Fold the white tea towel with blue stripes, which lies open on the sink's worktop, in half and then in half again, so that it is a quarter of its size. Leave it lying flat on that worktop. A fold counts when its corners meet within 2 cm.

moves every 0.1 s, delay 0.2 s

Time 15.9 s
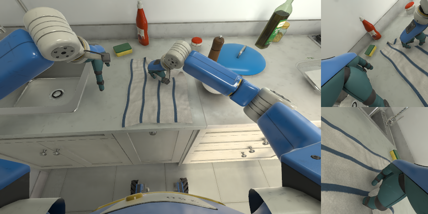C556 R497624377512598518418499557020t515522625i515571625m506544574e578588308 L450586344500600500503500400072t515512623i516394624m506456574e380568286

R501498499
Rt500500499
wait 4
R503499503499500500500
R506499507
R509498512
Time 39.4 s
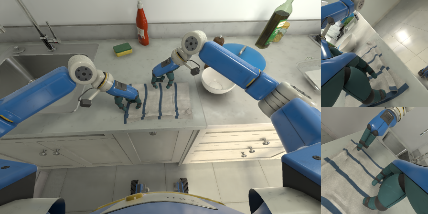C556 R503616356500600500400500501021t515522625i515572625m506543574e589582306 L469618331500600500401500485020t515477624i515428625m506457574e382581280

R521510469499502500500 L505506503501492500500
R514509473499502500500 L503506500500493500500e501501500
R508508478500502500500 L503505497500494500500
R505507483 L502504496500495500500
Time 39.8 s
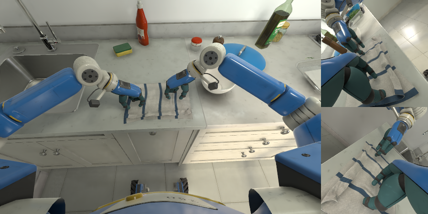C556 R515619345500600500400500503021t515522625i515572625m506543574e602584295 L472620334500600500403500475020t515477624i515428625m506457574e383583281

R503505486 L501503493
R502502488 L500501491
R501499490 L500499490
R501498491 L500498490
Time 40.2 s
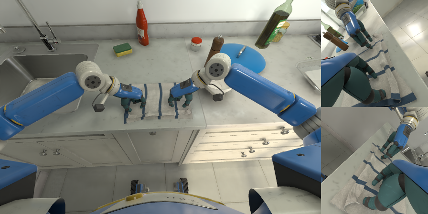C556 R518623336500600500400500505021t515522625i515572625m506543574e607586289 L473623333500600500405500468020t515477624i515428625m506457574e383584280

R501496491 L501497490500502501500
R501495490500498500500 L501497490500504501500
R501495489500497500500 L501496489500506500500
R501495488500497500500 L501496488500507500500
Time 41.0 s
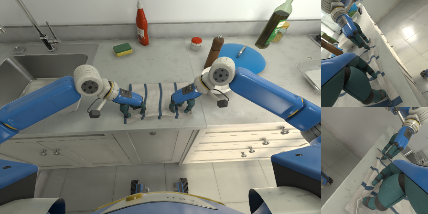C556 R519622329500600500400500502021t515522625i515572625m506543574e610585286 L473622326499600500403499476020t515477624i515428625m506457574e381583278

R501504489 L501503489500509500500t501489498i501510498
R501503492500498500500 L500502491500508500500t500493499m500500497
R500501495 L500501494500505500500t500498500i500502500m500500497
R500500497 Lt499502501i499498501m500500497
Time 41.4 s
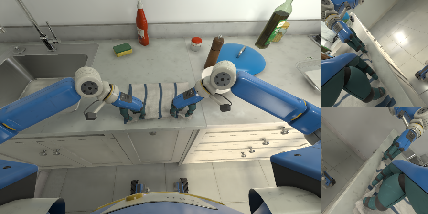C555 R519623324500600500400500497021t515522625i515572625m506543574e611585284 L474623321499600500400499491009t516470623i516435624m506457571e381583278

Lm500500497
Lm500499499
Li500499501m500500501
Lm500500502
Lt500501500m500500503
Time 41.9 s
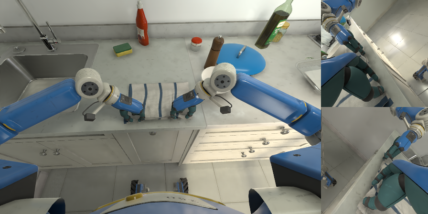C555 R519623323500600500400500496021t515522625i515572625m506543574e612585284 L474624320499600500400499495008t515469624i516435625m507456568e381583278

R499499499
Lm500500502
Lm500500502
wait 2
R500496497 L500497497m500500501
R500494495 L501494495i499500500
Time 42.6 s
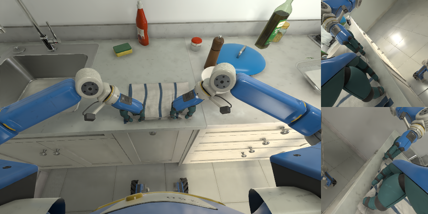C555 R519623323500600500400500496021t515522625i515572625m506543574e612586284 L474624320499600500400499495009t515470624i516435625m507457572e381583278

R501491493 L501491493
R501488493 L501489492
R499483499 L499488494t500507501i500495500m500500502
R495479507 L498488496t500508501i500494500
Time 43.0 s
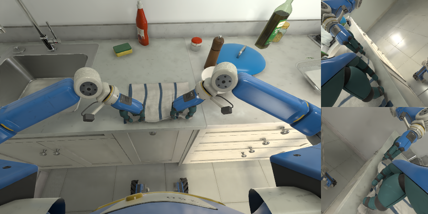C556 R519621321500600500400500496021t515522625i515572625m506543574e612585284 L474622318499600500400499495009t515470624i515435625m507457572e381582278

R488480522 L497489499500501500500
R480483533 L495490501
R472488540 L494492503
R467491541 L494494503
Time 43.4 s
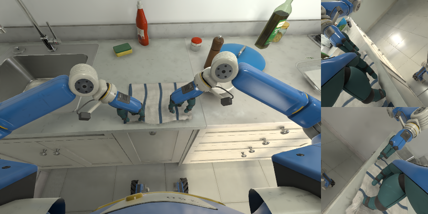C555 R516614327500600500400500496021t515522625i515572625m506543574e610583288 L473617318499600501400499496019t515477625i515429625m507457574e379580278

R464495539500501500500 L495496503500501499500
R462497537 L495497503
R460499535 L494498503
R458500533 L494498503500501500500
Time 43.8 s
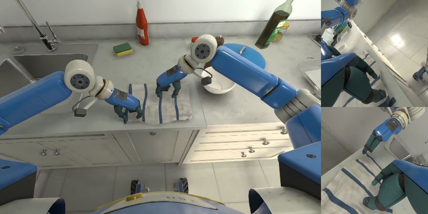C556 R504612342500600499400500496021t515522625i515572625m506543574e596582302 L471616319500600500400500496020t515477625i515429625m507457574e379578277

R456502531 L495499503
R456503528501501500500 L495499504
R458504524 L495500504
R461505520 L495501503
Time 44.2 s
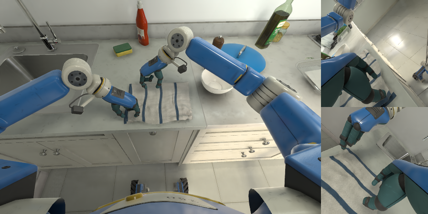C556 R487613356500600499400500496021t515522625i515572625m506543574e578580312 L469616320500600500400500498020t515477625i515429625m507457574e378578277

R466506515 L496502502
R470506512 L497502502500501500500
R476506508 L497502502
R482505505 L498502502
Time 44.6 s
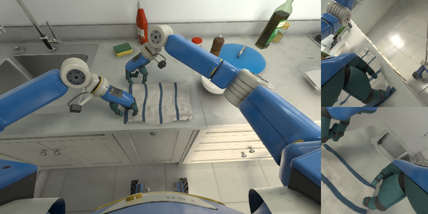C556 R472615364501600499400501497021t515522625i515572625m506543574e561578317 L467617322500600500400500498020t515477625i515429625m507457574e378578276

R491503502
L501499500
hold
hold
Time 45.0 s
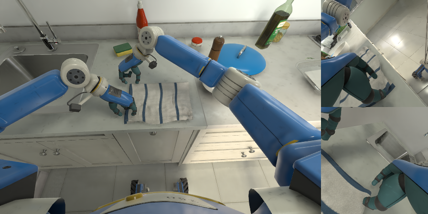C556 R466618366501600499400501497021t515522625i515572625m506543574e553577318 L466618323500600500400500498020t515477625i515429625m507457574e378578276

hold
hold
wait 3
R502501499 L501502500
R502507500500501501500 L501508501
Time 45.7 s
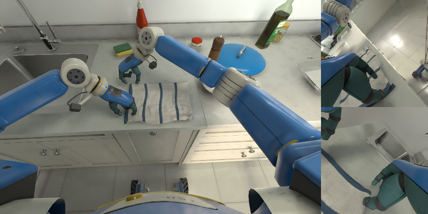C556 R466618366500600500400500497021t515522625i515572625m506543574e553577318 L466617323500600500400500498020t515477625i515429625m507457574e378578276

R501512501500502501500 L502512501
R501515500 L502514501
R501512500 L501512500
R501508499501500500500 L501508499
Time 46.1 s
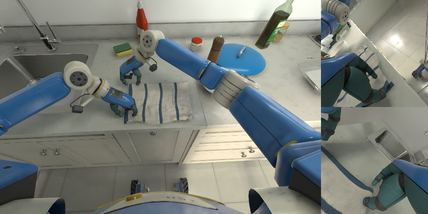C556 R466621367500600500400500499021t515522625i515572625m506543574e553578317 L466621324500600500400500498020t515477625i515429625m507457574e378579276

R501504499 L501505499
R501503499 L501503499
L501504499
R501503500t501501500
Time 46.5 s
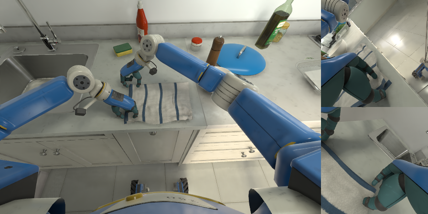C555 R466624367500600500400500499021t515522625i515572625m506543574e552580317 L466624324501600500400501498019t515477625i515430625m507457574e379581275

L500503500499500501500
R501504500 Li500498501
hold
L500503499
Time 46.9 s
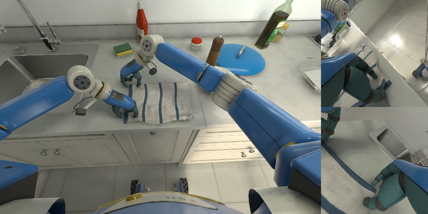C555 R466624367500600501400500499021t514522624i515572625m506543574e552580317 L466624325500600500400500498019t515478625i515430625m507457574e379581276

Rt502501500 Li500497501
hold
Li500496501
Rt501506500i500495500 Lt500494500i500504501
Rt501505500 Li500505500
Ri500495500 Lt500494500i500506500
Rt500505500i500494500 Lt500495500i501508500
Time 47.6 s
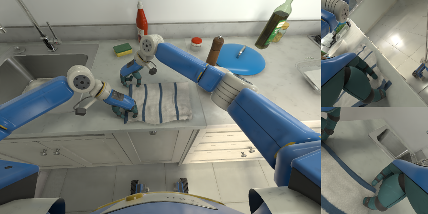C555 R466624367500600501400500499019t515523624i515570626m506543574e552580317 L466624325501600500400501498016t515475625i515431626m507457574e379581276

Lt500495500i501507500
Rt500505500i500494500 Lt500495500i501508500
Rt501505500i501494500 Lt500495500i501509499
Rt501506500i501494500 Lt500495499i501508499
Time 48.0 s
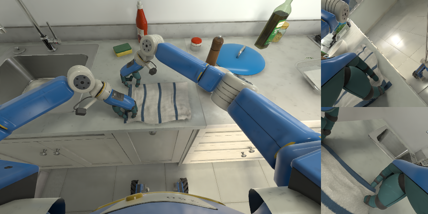C555 R466624367500600501400500499012t514526625i515564626m506543574e551580317 L466624325501600500400501498007t515469625i515437626m507457574e378581276

R501504500i501494500 Lt500495499i501508499
Rt500506500i500494500 Lt500495500i501506500
Rt500506500i500493500 Li501505499
Rt500506500i501493499 Lt500496500i500501500
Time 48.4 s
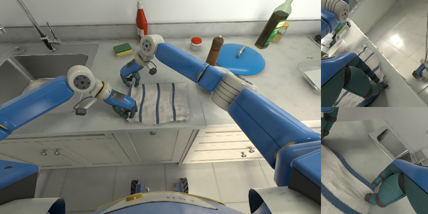C555 R466624367500600501400500499005t515531625i516557626m506544574e551580317 L466624325501600500400501498000t515463624i516446626m507457574e379581276

Rt500506500i501492498 Lt500494500
Rt500507499i501494498 Lt500493500
Rt501506498i501495498 Lt500492499
Rt501512496i502489496m500500497 Lt501492497i502509497
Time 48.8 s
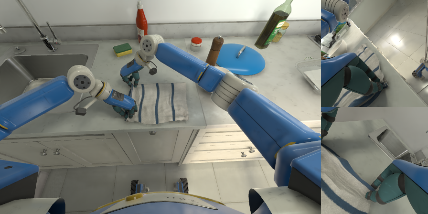C555 R466624367500600501400500499000t515535625i517551625m506544574e552580317 L466624325500600500400500498000t515461625i516446626m507457574e379581276

Rt502517494i503483493 Lt501486495i503516495m500500497
Rt502518494i503482493m500500497 Lt502481492i504521492
R500503500m500500497 Lm500500497
R499499500m500500497 L496499499m500500497
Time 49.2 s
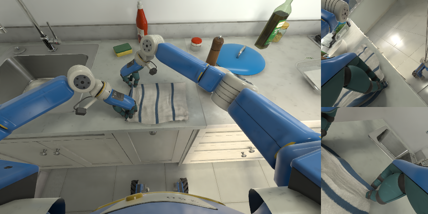C555 R466624367500600501400500499000t515536625i517550625m506544571e552580317 L466624325500600500400500498000t515460625i517446626m507457573e379581276

R497492500t502520493i503482492m500500497 L494492500m500500497
R493483500m500500497 L492483500m500500497
R491475499m500500497 L492475499m500500497
R491472498m500500497 L491472497m500500497
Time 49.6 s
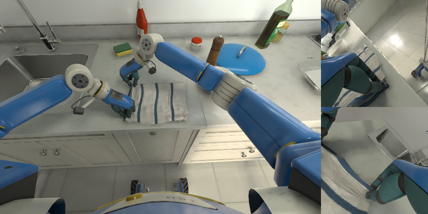C556 R465623367500600500400500499000t515536625i517550625m506544568e552580317 L465622324500600500400500498000t515461625i516447626m507456569e378580275

R492474498m500500497 L493474497m500500497
R495482499m500501498 L496482499m500500497
R499492499m500501498 L499492500m500499498
Lm500499498
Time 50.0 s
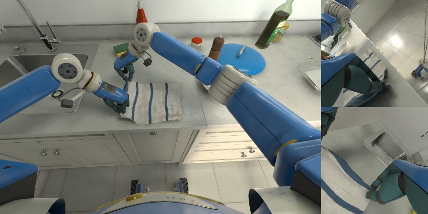C555 R461613367500600500400500499000t515536625i517550625m506544564e549575319 L462613324500600500400500498000t515461625i516447626m507456565e376575275

hold
Lm500499499
R501498499
R506491499 L506492499
R514481500 L514482499
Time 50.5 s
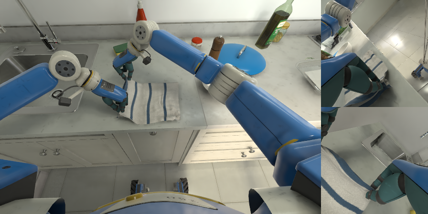C556 R461612366500600500400500499000t515536625i517550625m506545563e549574319 L461612324500600500400500498000t515461625i516447626m507455563e376574274

R528473500 L527473500
R542471501 L541471500
R553477501 L551477501
R558486502 L556487501
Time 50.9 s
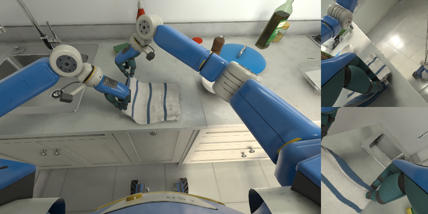C556 R466607367500600501400500499000t515536625i517550625m506545563e554573319 L466607324500600500400500498000t515461625i516447626m507455563e378573279

R559501502e541505492 L556501501
R556513501499499500500e539507489 L553513501
R549522501 L546523501
R540528501 L538529500
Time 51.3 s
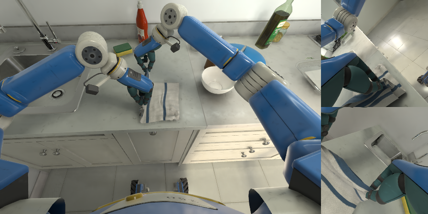C556 R487601367499600501400499499000t515536625i517550625m506545563e570573317 L486602325499600499400499498000t515461625i516447626m507455563e391575294

R530529500 L529531500
R522528500500500499500 L521530499
R515523499 L514526499
R510519499 L508520499
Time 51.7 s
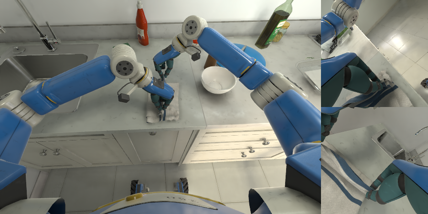C556 R503611368499600500400499498000t515536625i517550625m506545563e581578312 L501612325499600499400499498000t515461625i516447626m507455563e402581300

R505511499 L504513499
R502505499
hold
hold
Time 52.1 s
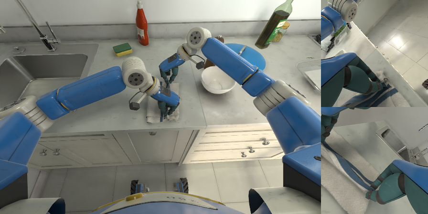C556 R508620368500600500400500498000t515536625i517550625m506545563e583582309 L506621325500600500400500498000t515461625i516447626m507455563e406586300

hold
hold
R499498499
R498498499
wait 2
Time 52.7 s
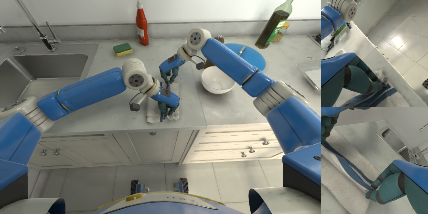C556 R508620368500600500400500498000t515536625i517550625m506545563e583582309 L506621325500600500400500498000t515461625i516447626m507455563e406586300

hold
R502499499
R504499499 L501499499
R505499500
R505498500
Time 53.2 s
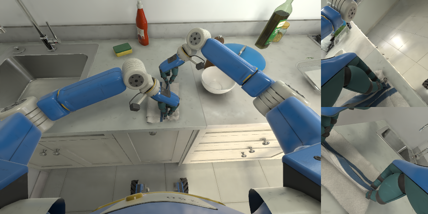C556 R508620368500600500400500498000t515536625i517550625m506545563e583582309 L506621325500600500400500498000t515461625i516447626m507455563e406586300

L501498499
hold
hold
hold
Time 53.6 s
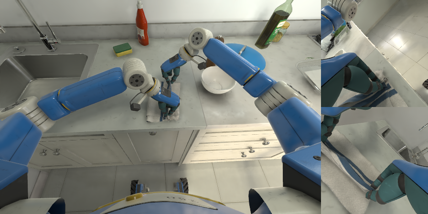C556 R509620368500600500400500498000t515536625i517550625m506545563e584582309 L506621326500600500400500498000t515461625i516447626m507455563e406586300

R500500499500500499500t502517494i503486494m500500501 L500500498500500499500t502484494i503515494m500500501
R499500498500500498500t501505498i500500499m500499505 L499500498501500497500t501497497i501502498m500501505
R497500497500500495500t500491499i498516501m500499509 L497500499501500495500t500512499i499487500m500502510
R494499496501500493500t500486500i498521500m500501508 L494499500500500494500t499517499i497482499m499500508
R492498493501500492500t500484500i499521499m500500503 L491499501500500493500t500518500i498481499m499500506
R490498491500500492500t500491500i500510499m500500502 L490499502500500492500t500509500i499490500
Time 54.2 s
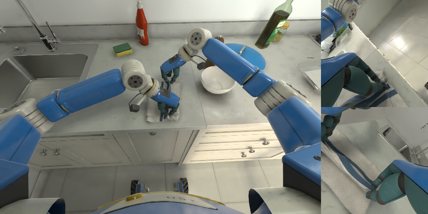C556 R509620368503600500400503498000t515536624i516553625m506544568e583581309 L506621325503600500400503498000t516462624i517445625m507456568e405587298

R490498490500500492500t500497500i500503500m500500502 L490499502500500491500i500497500
R491499490500500493500m500500503 L491499503501500492500m500500501
R499500491500500494500 L498500503501500494500
R507499494500500496500i500499500 L507500501500500496500
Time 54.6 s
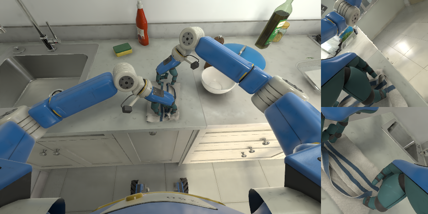C556 R507620366512599500401512498021t515522624i515572625m506544572e581579311 L504621326512599500401512498021t515478624i515428625m506456573e400590293

R515499497 L516499500
R520498499 L520498500
R522497499 L522496500
R522495499 L522495499
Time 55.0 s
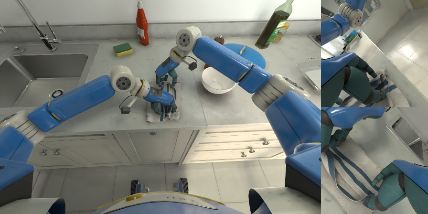C556 R507620363520598500402520498021t515522624i515572625m506544574e582578312 L505622327520598500402520499021t515478624i515428625m506456574e401592292

R522495499 L522494499
R521494501 L521494498
R519495504 L519494494
R517495508 L518494488
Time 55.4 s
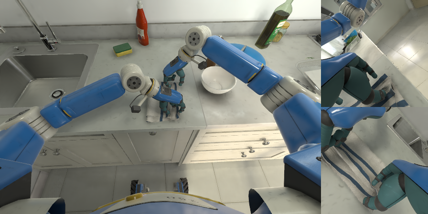C556 R515620363519598500402519498021t515522624i515572625m506544574e587578309 L512621327520598500402520499021t515478624i515428625m506456574e407592296

R512498512 L513496482
R508500514 L509500479
R505504509 L505505485
R504506503 L505507493
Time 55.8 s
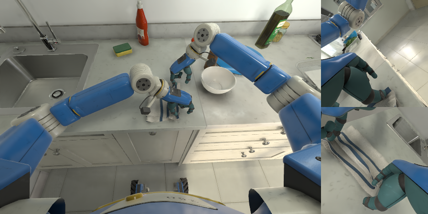C556 R523618366519598500402519498021t515522624i515572625m506544574e590576308 L520619324520598500402520498021t515478624i515428625m506456574e412593298

R503508500 L504507498
R502507499 L503507499
R501505499 L501505499
L499502499
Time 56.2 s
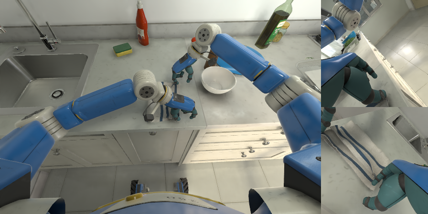C556 R525621369519598500402519498021t515522624i515572625m506544574e589577308 L523621320520598500402520498021t515478624i515428625m506456574e413595297

hold
L499500499
hold
hold
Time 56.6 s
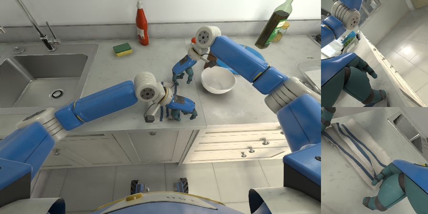C556 R526623369519598500402519498021t515522624i515572625m506544574e589578308 L523623320520598500402520498020t515478624i515428625m506456574e413595297

L496490503
L490482508
L481478519
L473481527
L469488535
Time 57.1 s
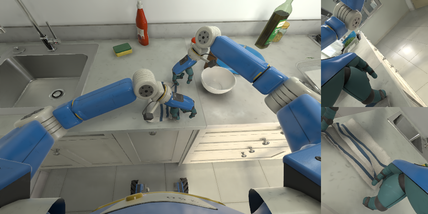C556 R525623369519598500402519498021t515522624i515572625m506544574e589578308 L521620322520598500402520498020t515478624i515428625m506456574e412594298

R499499499 L469494537
L474501537
L480506533
L489511526
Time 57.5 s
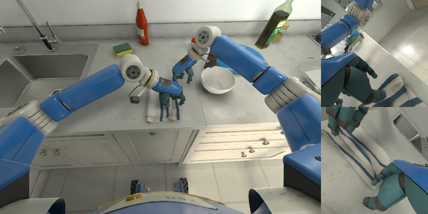C556 R526622369519598500402519498021t515522624i515572625m506544574e589578308 L511615334520598500402520498020t515478624i515428625m506456574e407589298

L497513519
L504512511
L510508505
L514504501
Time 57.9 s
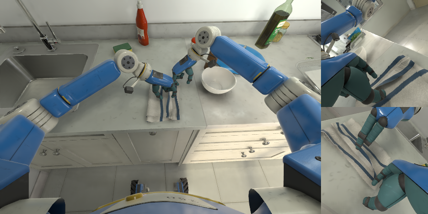C556 R525623369519598500402519498021t515522624i515571625m506544574e589578308 L506619346520598500402520499020t515478624i515428625m506456574e408588299

L517501499
L518499498
Ri499500501 L518498497
L518497497
